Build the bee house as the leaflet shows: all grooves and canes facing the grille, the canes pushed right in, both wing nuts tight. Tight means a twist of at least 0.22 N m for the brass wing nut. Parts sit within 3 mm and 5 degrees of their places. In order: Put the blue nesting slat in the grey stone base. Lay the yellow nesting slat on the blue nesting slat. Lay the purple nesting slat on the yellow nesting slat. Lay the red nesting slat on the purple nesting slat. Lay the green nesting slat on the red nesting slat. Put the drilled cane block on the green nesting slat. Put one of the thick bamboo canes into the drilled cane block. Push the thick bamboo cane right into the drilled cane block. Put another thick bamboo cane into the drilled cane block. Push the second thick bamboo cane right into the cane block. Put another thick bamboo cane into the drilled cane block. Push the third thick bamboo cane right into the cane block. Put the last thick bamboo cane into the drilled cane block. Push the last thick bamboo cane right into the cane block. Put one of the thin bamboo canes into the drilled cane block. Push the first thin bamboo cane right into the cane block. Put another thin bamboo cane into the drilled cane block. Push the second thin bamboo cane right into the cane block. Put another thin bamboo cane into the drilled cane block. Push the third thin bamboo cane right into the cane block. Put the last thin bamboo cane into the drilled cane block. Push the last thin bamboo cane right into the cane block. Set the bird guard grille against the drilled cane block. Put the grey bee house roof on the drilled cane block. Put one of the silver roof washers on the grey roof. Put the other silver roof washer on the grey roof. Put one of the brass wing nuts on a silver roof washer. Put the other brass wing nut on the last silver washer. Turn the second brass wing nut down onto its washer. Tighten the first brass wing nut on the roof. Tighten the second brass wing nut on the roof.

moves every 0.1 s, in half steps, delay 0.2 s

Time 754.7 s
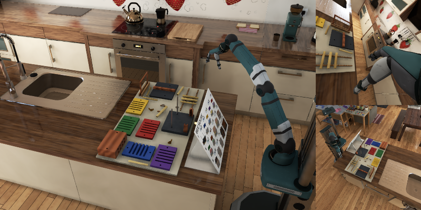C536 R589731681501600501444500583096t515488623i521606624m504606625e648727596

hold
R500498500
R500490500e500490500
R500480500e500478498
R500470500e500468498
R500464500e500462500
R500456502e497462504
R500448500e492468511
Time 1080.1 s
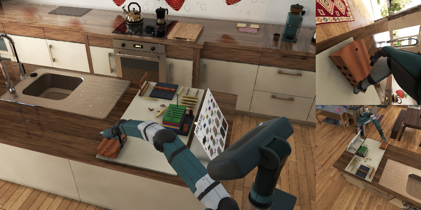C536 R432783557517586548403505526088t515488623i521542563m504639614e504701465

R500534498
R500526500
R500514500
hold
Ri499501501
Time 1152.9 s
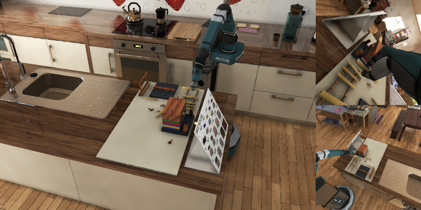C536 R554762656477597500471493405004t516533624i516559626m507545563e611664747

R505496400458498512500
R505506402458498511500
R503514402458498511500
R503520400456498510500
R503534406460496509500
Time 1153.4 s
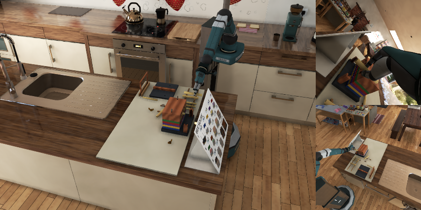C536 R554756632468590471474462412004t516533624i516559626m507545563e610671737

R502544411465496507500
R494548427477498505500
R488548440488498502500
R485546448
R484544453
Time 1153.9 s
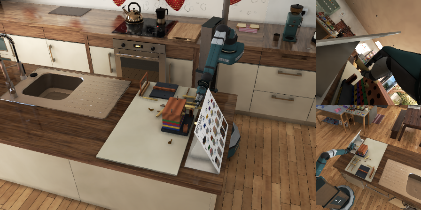C536 R554763606463573442479433429004t516533624i516559626m507545563e606693722

R484534466
R487522480
R493510493
R498504500500500500500
hold
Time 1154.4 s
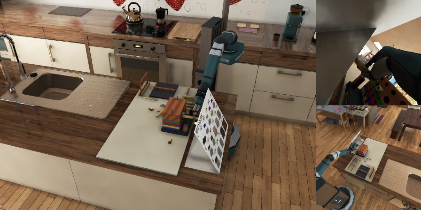C536 R550773594463571440480431431004t516533624i516559626m507545563e604711716

hold
R498500502498500500500
R497502504496500499500
R498502502
R498500500498500500500
hold
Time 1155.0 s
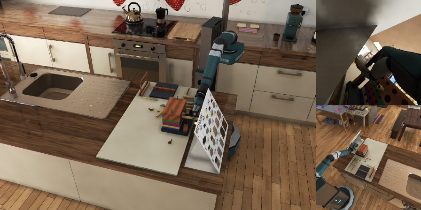C536 R549774594463570439480430432004t516533624i516559626m507545563e603711715

hold
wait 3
R502498500
hold
hold
hold
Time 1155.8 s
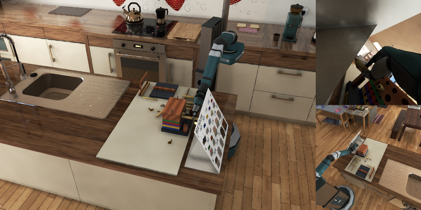C536 R549774594463569438479429433004t516533624i516559626m507545563e603712715

R496500501
R492500503
R490500503500502500500
R492500503
hold
hold
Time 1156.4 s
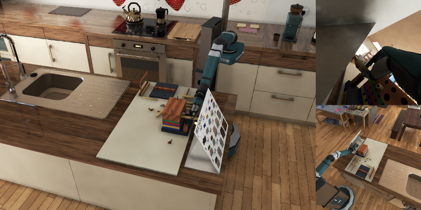C536 R548774594462569439479429433004t516533624i516559626m507545563e603712716

Rt502510497
hold
R498500500
R490500501
R481502504500502502500
R469502508500504502500
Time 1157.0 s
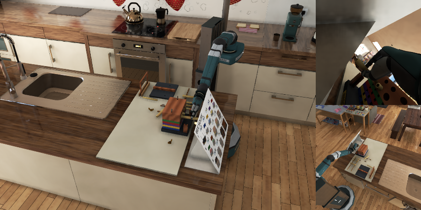C536 R547774594462569439479429433004t516533624i516559626m507545563e603712716

R462500511500506500500
R464500509
R473500508502504500500
R483498506
hold
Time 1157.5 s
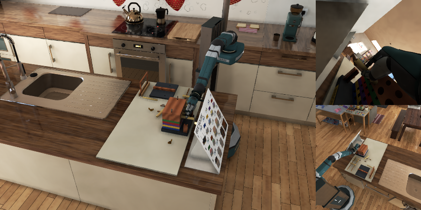C536 R539774596460569440477429433004t516533624i516559626m507545563e600715716

hold
hold
Rt500505499i500495499
Rt501500500i500499500
Rt500498500i500502500
Rt500496500i500504500
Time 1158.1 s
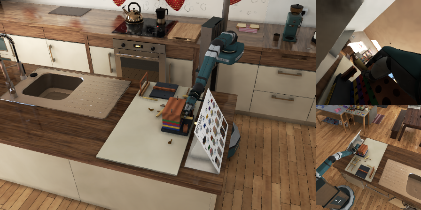C536 R537774597459570441476430433004t516533624i516559626m507545563e599715717

Rt500496500i500504500
Rt500498500i500504500m500500501
Rm500500502
Ri499501500m500499507
Rt499500500m500499504
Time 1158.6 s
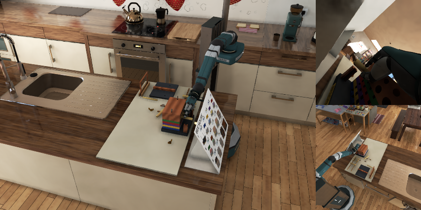C536 R537774597459570441476430433011t516528624i516563626m507545563e599715717

hold
R506500499m500500502
R517500494500498500500
R536500489500496500500
R553500483500492500500m500500502
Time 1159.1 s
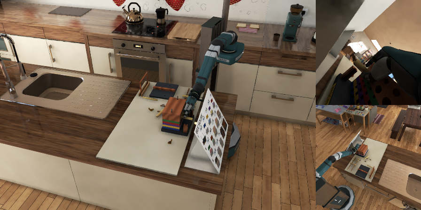C536 R537774597459570441476430433011t515528624i515565626m507543568e599715717

R555500483500492500500
R542502489500494500500m499500502
R526506500m499500502
R517514510m500500502
R508514515m500500502
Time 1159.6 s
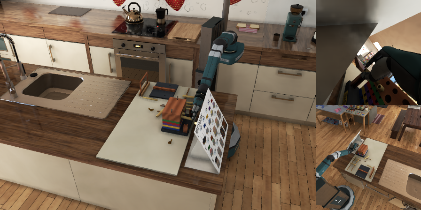C536 R549774593462570439480429432011t515528624i515565626m507543572e603713715

R498510514
R480506513500504500500
R462504515500506500500
R451502516500506500500
R447500517500508500500
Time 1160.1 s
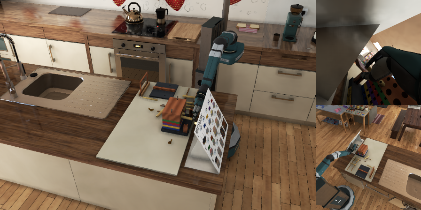C536 R550777596462570439480429432011t515528624i515565626m506543574e603711716

R455498516500506500500
R468500512500504500500
R483500506500502500500
hold
hold
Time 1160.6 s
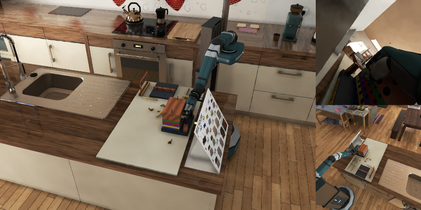C536 R538777600459570441476429433011t515528624i515565626m506543574e599713717

Ri499501499
hold
R502500500t500501500i499500499
R510500497500498500500
R518498498t500501500
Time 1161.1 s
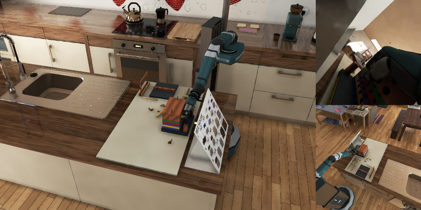C536 R537777600458570441476429433011t515528624i515565625m506543574e599713717

R520494503500498500500i500500501
R520482515
R522468529
R528462548502500500500i500499500
R534458563504500499500
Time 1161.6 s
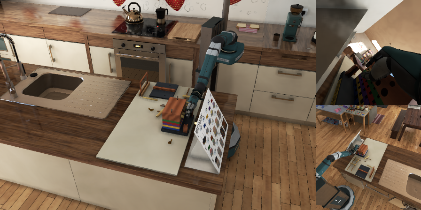C536 R542775602459569441477429433010t515529624i515565626m506543574e600709718

R532472577512500498500
R522498590525502495500
R515520597533502494500
R513528599537502493500
R511530598537502493500
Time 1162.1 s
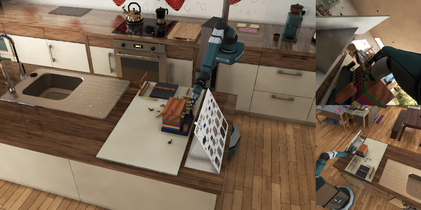C536 R549769619460575447476436427010t515529624i515564626m506543574e604687727

R511532598537502493500
R511532598538500491500
R511532598536500491500
R509532600536500489500
R509532600536500489500
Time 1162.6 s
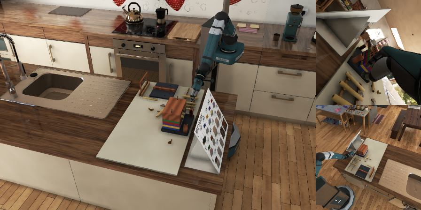C536 R553778649466591477472467410010t515529624i515564626m506543574e606674737

R509530596534500488500
R508530588532500488500
R506524572526500489500
R502516549517500492500
R500508526
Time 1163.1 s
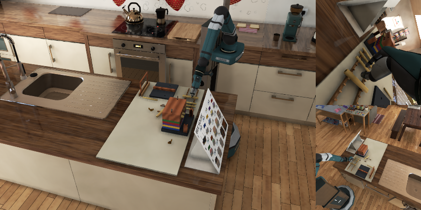C536 R556786673474596502470494405010t515529624i515564626m506543574e607667745

R498504512504500499500
hold
hold
R500500500
R500504500
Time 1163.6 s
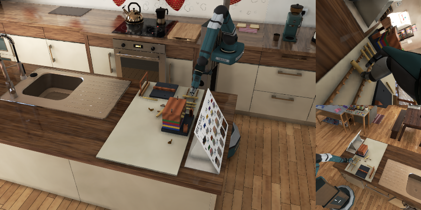C536 R557788680477597510470503405010t515529624i515564626m506543574e606666747

R502512498
R502520498500500498500
R500526498
R500526498
R500522500500500500500
R500512500
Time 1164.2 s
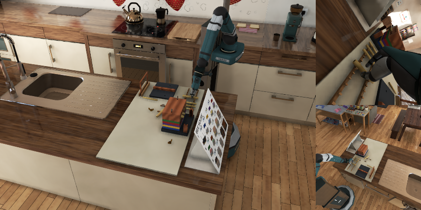C536 R557792680478597511470504405010t515529624i515564626m506543574e605668745

hold
R502502500
hold
hold
Rt500505500i501494500
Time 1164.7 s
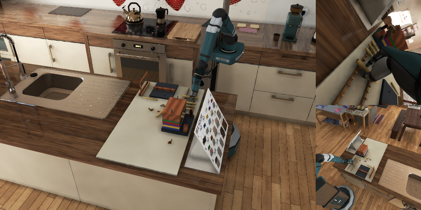C536 R557796680478597511470504405010t515529624i515564626m506543574e604670743

hold
Rt500505500i501494500
Rt500502499i500497499
Rt500505498i500494498m500500499
Rt501509497i501490496m500500497
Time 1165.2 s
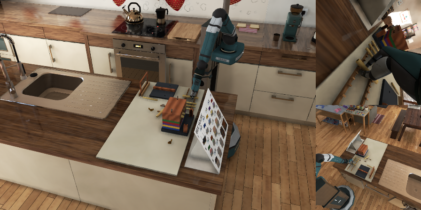C536 R557796680478597511470504405004t515532625i516560626m506543574e604670743

Rt501511497i502489496
Rm500500497
Rm500500497
Rm500500497
Rm500500497
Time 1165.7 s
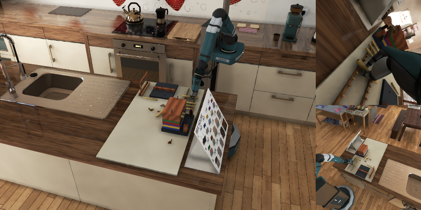C536 R557796680478597511470504405003t515533624i516559625m506543571e604670743

R500492500
R500482500i501490497m500500497
R501474492498500502500
R501470480494500503500m500500497
R499462462487500504500
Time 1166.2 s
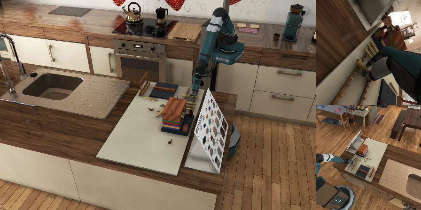C536 R557794680478597511470504405003t515533624i516559625m506544567e604669744

R500454441481500507500m500501498
R500446425475500509500
R499440415471500508500
R500440411469500508500
R498440411469500508500
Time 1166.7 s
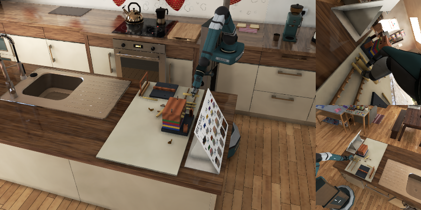C536 R557781665472596495470486406004t515533624i516559625m506545564e608667744

R499442415471498508500
R501446421471498506500
R501456436475500505500
R502470456484500502500
R501484476490500501500
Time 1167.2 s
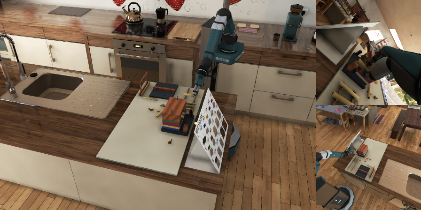C536 R556765641466589470472460413004t515533624i516559625m506545564e610669740

R501494492496500501500
hold
hold
hold
B504500500
B515500500
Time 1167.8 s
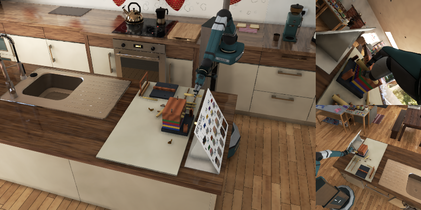C536 R556762637466587464473454415004t515533624i516559625m506545564e610670739

B525500503
B525500509
B515501511
hold
hold
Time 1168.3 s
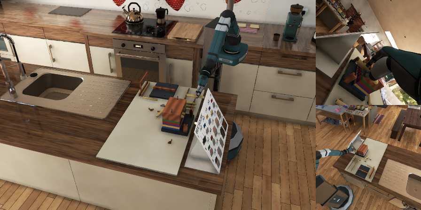C536 R561763633465587465472454416004t515533624i516559625m506545564e616670735

hold
hold
hold
hold
R500500500
